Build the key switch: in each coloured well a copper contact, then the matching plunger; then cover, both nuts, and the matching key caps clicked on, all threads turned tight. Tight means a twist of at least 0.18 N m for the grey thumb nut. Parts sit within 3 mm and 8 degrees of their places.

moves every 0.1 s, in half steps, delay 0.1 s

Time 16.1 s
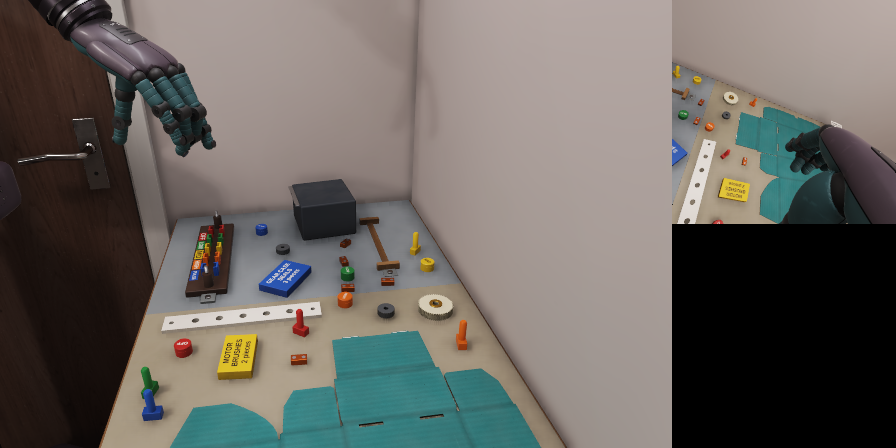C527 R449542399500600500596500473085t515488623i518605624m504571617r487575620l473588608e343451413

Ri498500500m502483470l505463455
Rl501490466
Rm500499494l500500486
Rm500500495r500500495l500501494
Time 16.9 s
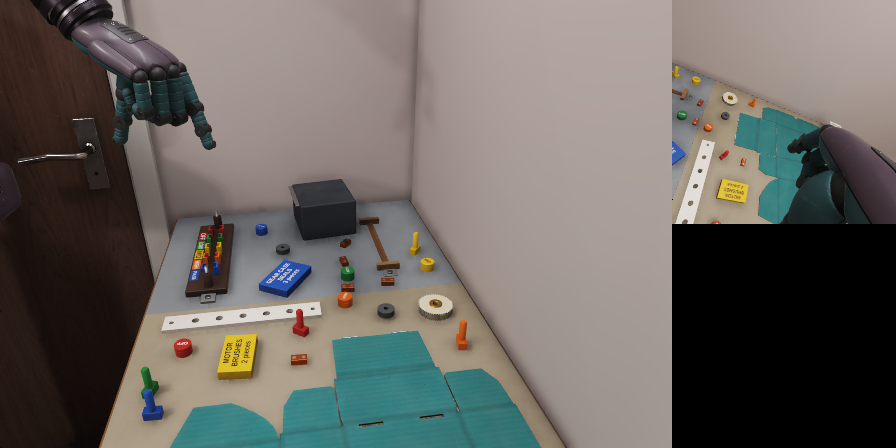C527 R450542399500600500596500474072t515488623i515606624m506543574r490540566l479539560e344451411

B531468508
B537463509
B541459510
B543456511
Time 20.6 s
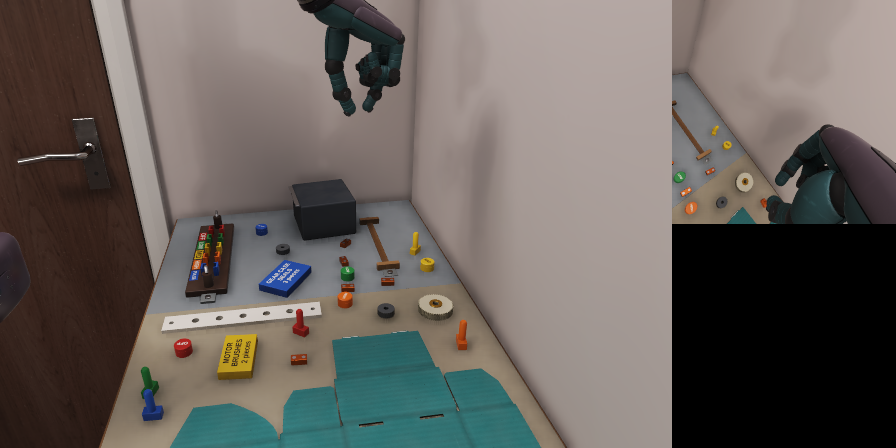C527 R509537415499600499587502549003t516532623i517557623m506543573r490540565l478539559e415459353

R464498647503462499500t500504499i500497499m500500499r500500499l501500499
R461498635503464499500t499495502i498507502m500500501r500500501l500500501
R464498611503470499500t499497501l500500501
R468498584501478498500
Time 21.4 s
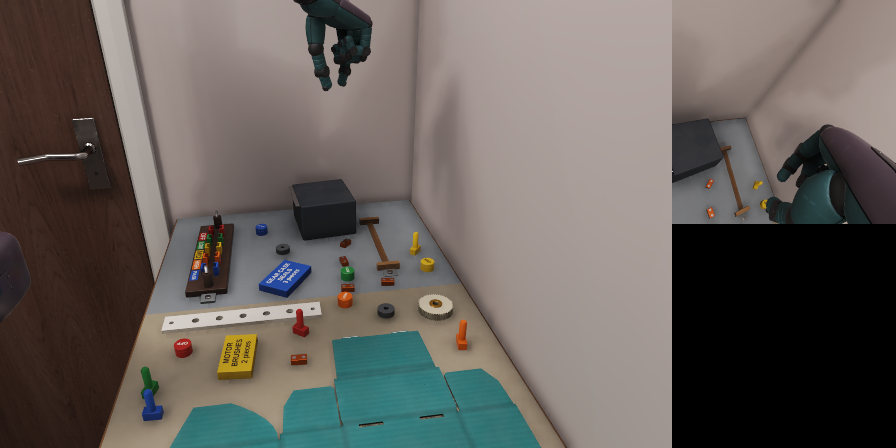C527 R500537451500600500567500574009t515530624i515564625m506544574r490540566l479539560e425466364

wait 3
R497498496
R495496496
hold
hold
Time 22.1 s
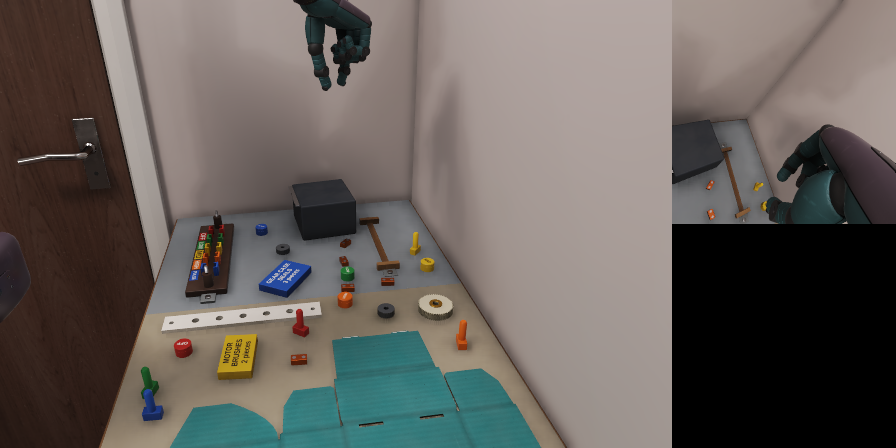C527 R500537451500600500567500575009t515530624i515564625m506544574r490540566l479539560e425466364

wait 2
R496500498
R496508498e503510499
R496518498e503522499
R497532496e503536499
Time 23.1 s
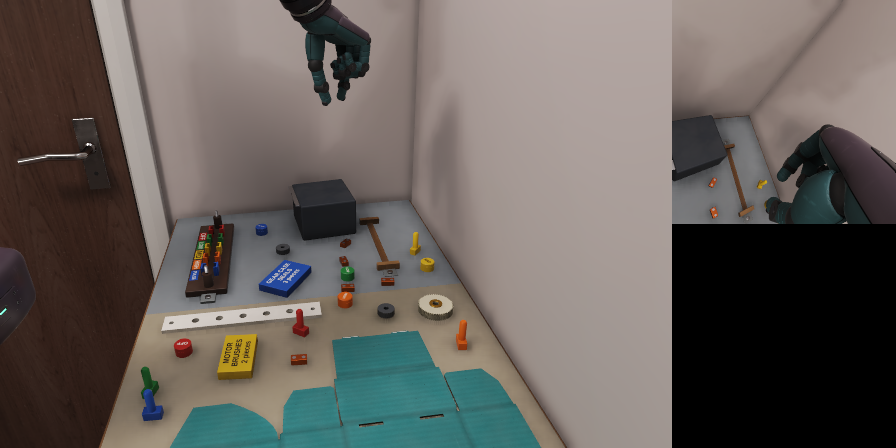C527 R500544451500600500567500575009t515530624i515564625m506544574r490540566l479539560e425472364

R496558498e502558501
R496554498e501558503
R498554499e501558503
R499554497e501558503
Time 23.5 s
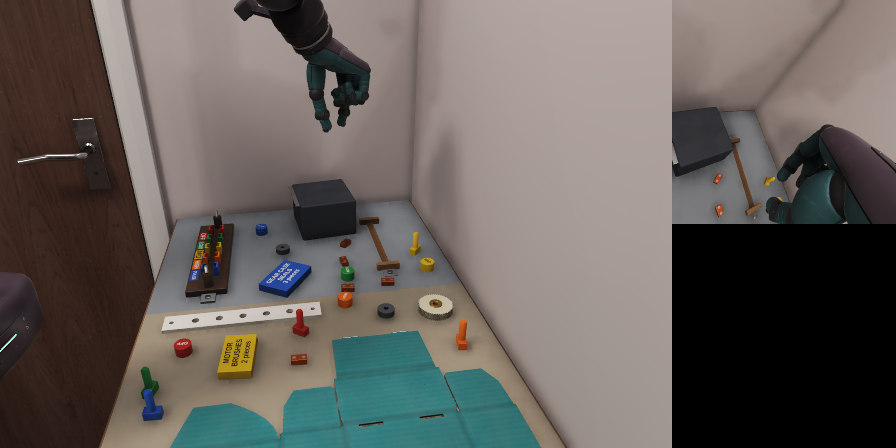C527 R500554451500600500567500575009t515530624i515564625m506544574r490540566l479539560e425482364

R499556497e502558501
R497552496e502556501
R496550498e500556500
R496550498e499556502
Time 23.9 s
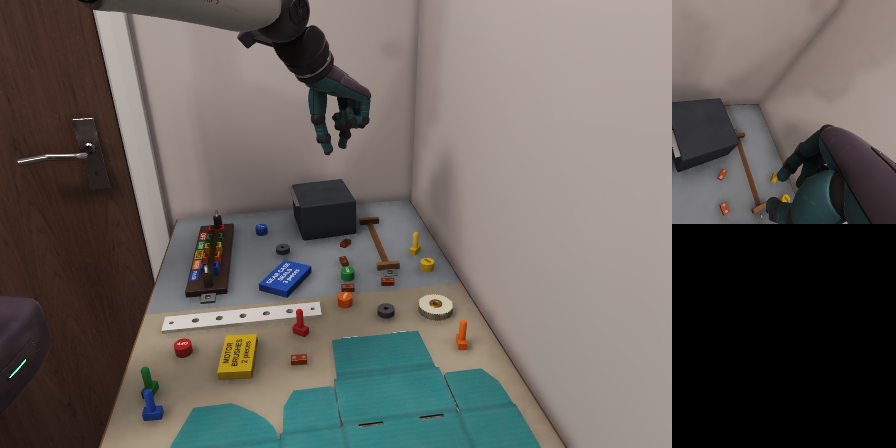C527 R500563451500600500567500575009t515530624i515564625m506544574r490540566l479539560e426491364

R496552498e501558503
R498554499e502558501
R498554499e502558501
R498554499e502558501
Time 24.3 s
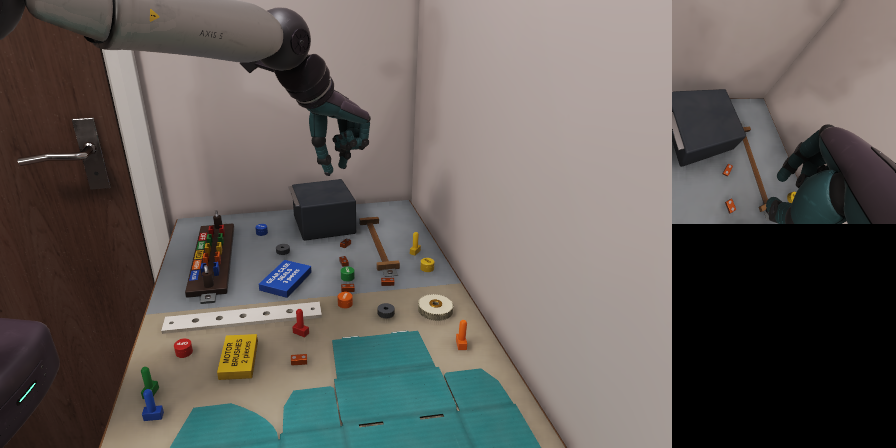C527 R500571451500600500567500575009t515530624i515564625m506544574r490540566l479539560e425500364

R496554498e502558501
R496554498e502558501
R497554496e501556503
R499554497e501556503
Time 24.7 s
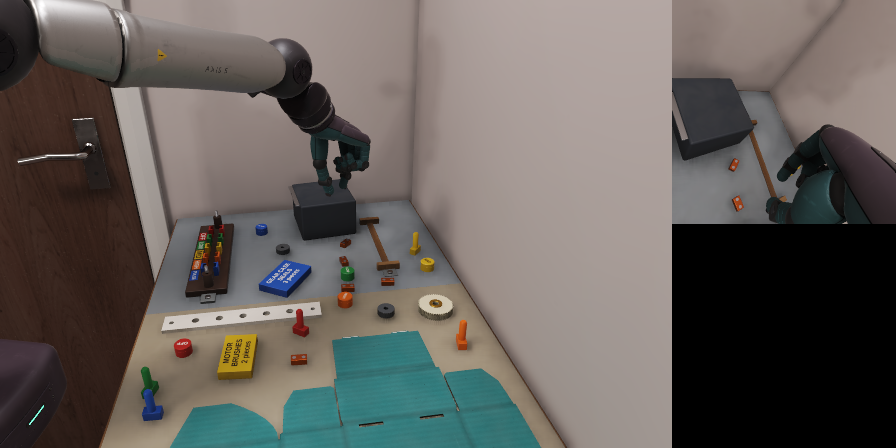C527 R500581451500600500567500575009t515530624i515564625m506544574r490540566l479539560e426509364

R498552499e501556503
R498546499e500556500
R496538498e498552499
R496524498e498538499
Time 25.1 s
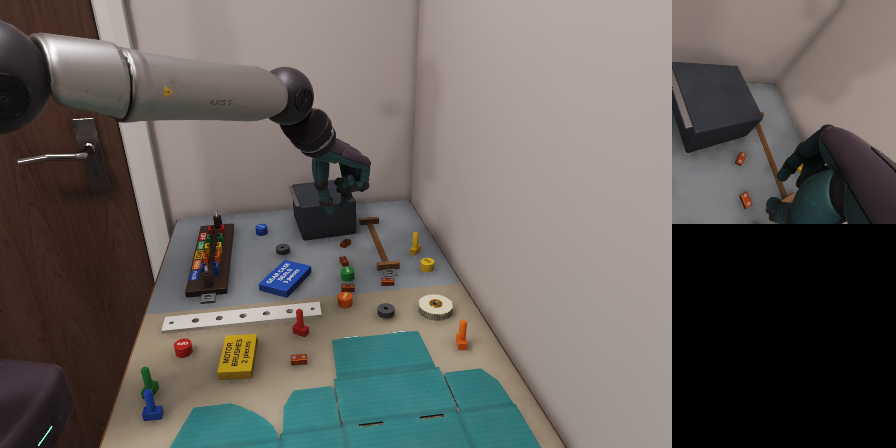C527 R500590451500600500567500575009t515530624i515564625m506544574r490540566l479539560e425518364

Re500520500
hold
hold
R502504501502508501500
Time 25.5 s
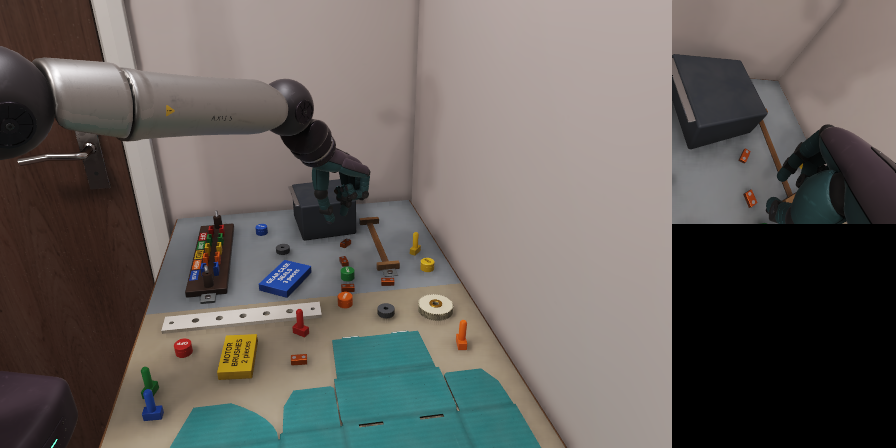C527 R500593451500600500567500575009t515530624i515564625m506544574r490540566l479539560e425523364

R507506503502518501500
R508520506504530502500
R508534506504540502500
R505548504505550503500
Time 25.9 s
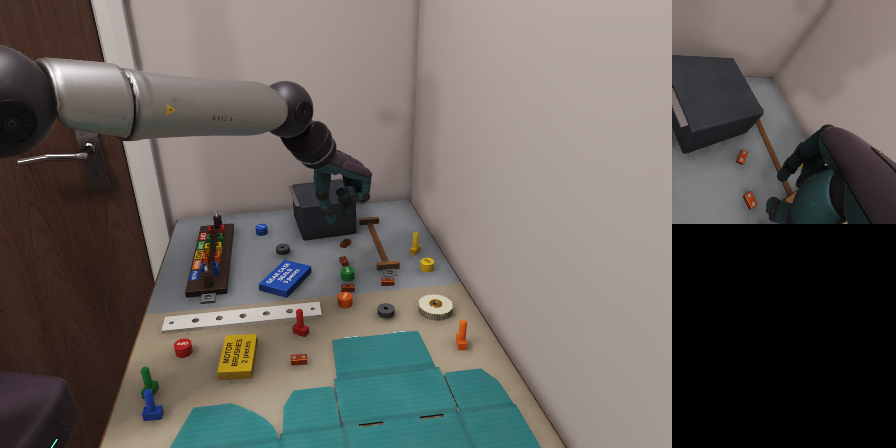C527 R501594452499600501572500569009t515530624i515564625m506544574r490540566l479539560e424523366

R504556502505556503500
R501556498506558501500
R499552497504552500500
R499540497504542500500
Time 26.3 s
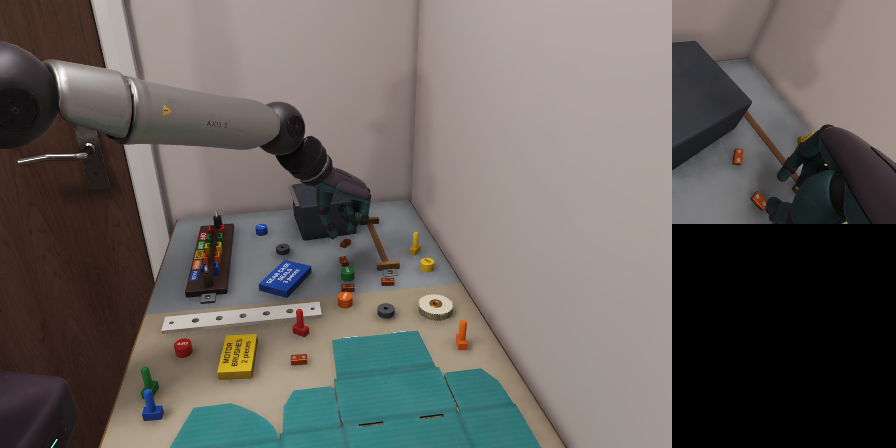C527 R502603452498600504589500545009t515530624i515564625m506544574r490540566l479539560e421523374

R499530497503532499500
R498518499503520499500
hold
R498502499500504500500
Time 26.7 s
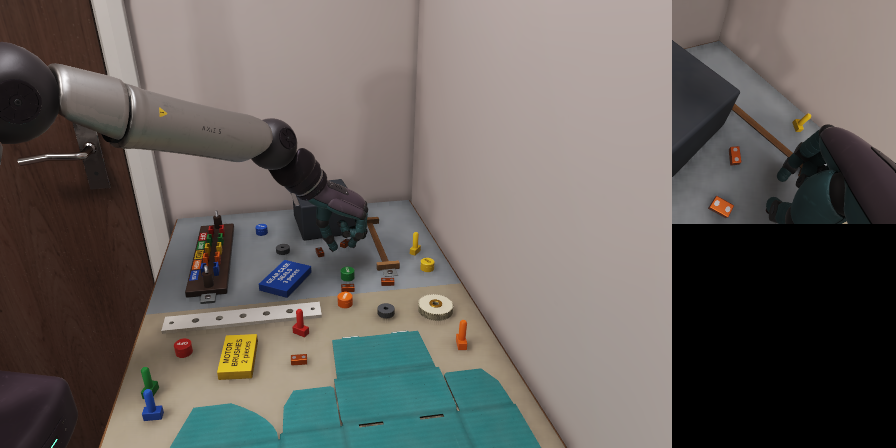C527 R502609452499600506597499526009t515530624i515564625m506544574r490540566l479539560e417524381

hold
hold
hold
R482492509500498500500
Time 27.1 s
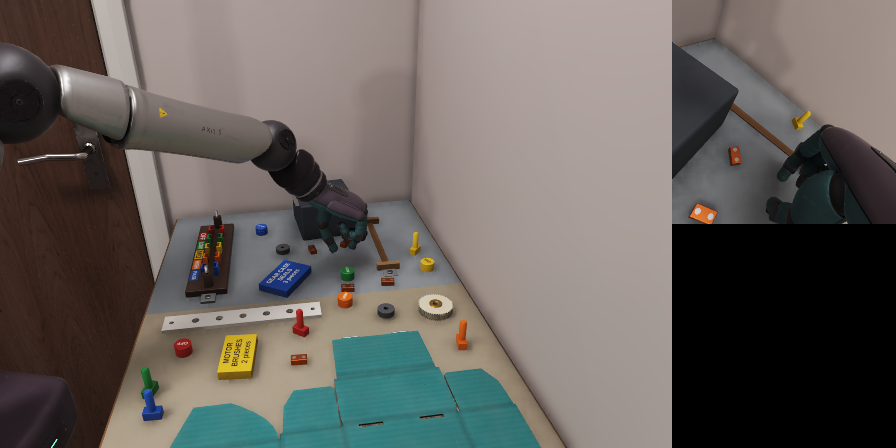C527 R502610452499600506597499524009t515530624i515564625m506544574r490540566l479539560e417525382

R465488521500494500500
R443488539501490498500
R430494548501488498500
R433504547500488500500
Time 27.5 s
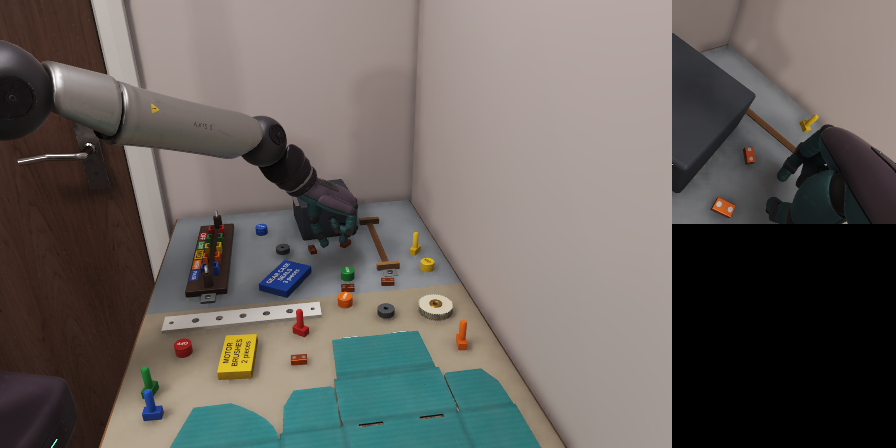C527 R496608457499600507596499528009t515530624i515564625m506544574r490540566l479539560e415524382

R444508537
R465506523500494500500
hold
R492500503
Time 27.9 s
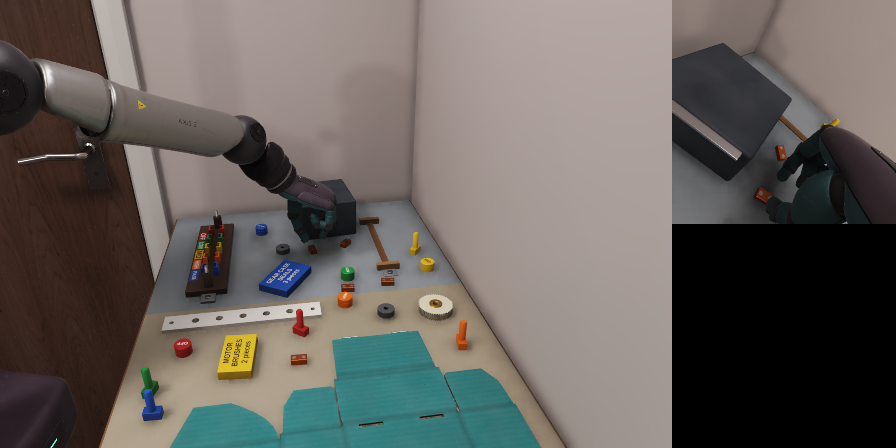C527 R488610462499600506595499532009t515530624i515564625m506544574r490540566l479539560e412523384

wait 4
R498500499
R498506499
R499510497
R499512497
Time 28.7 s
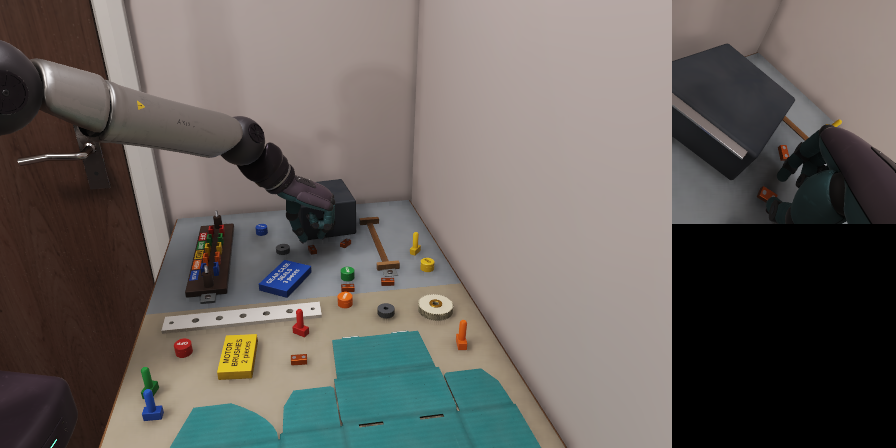C527 R488610463499600506595499532009t515530624i515564625m506544574r490540566l479539560e412523384

R499514497
R498514499
R496514498
R496514498
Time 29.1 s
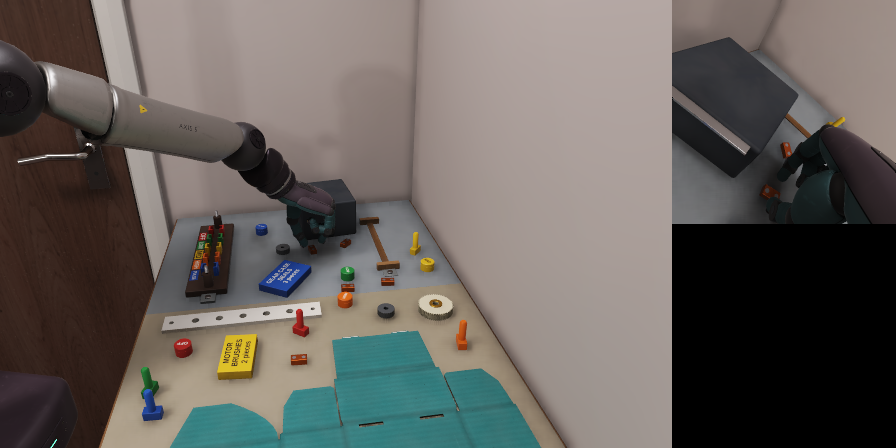C527 R488613463499600506595499533009t515530624i515564625m506544574r490540566l479539560e412524385

R498514499
R498512499
R499512497
R499510497
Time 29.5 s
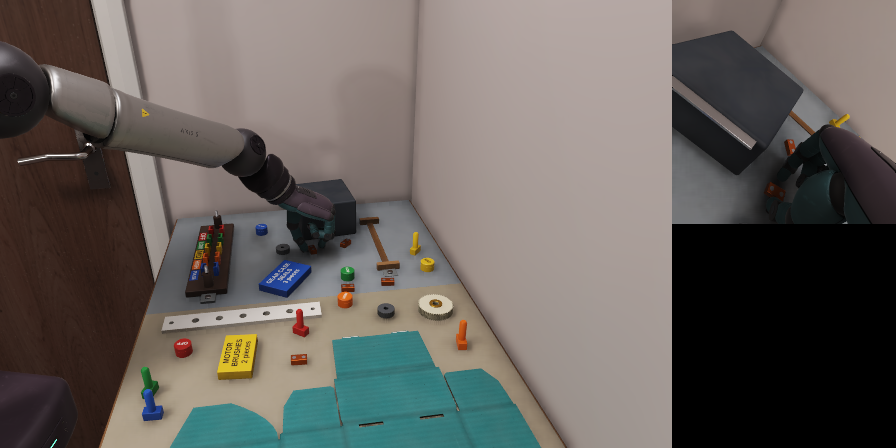C527 R488615463499600506595499533009t515530624i515564625m506544574r490540566l479539560e412524386

R499510497
R498498499
hold
hold
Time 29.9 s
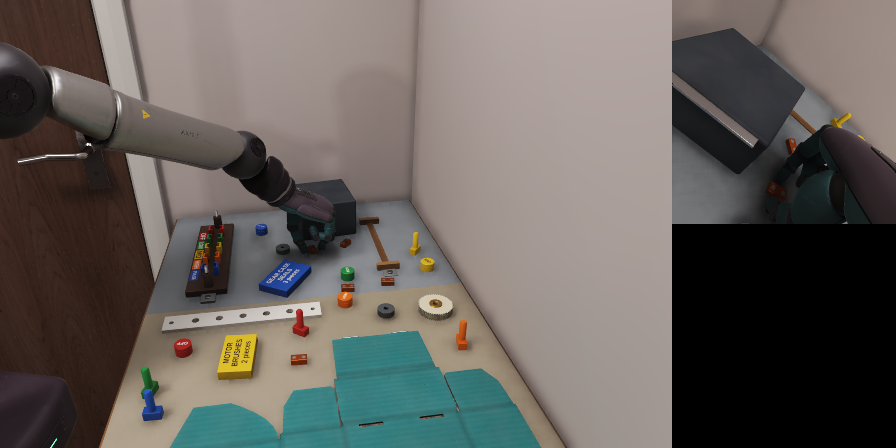C527 R488616463499600507595499533009t515530624i515564625m506544574r490540566l479539560e412525386

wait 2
Rt500499501
Rt500504500i500496500
Rt500505500
Rt500506500i500496500
Rt500505500i500495500
